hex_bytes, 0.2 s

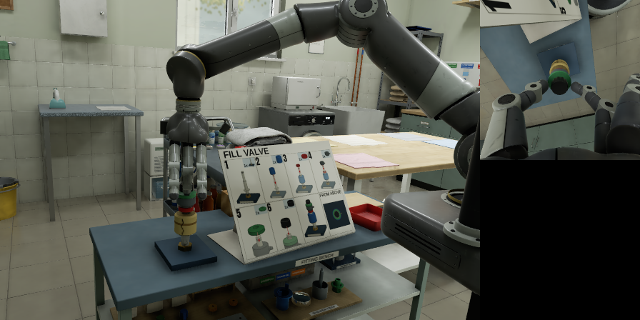R -117 283 908, 0 100 0, 16 0 -99, 42, tips 0 -34 176, 30 123 159, 0 31 178, -30 122 159. Camera 1259, 1 23 97, 100 -5 0

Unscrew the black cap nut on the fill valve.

7FA8067FB7FB7FFD05B778008008008008077ED80080080080080E7FA
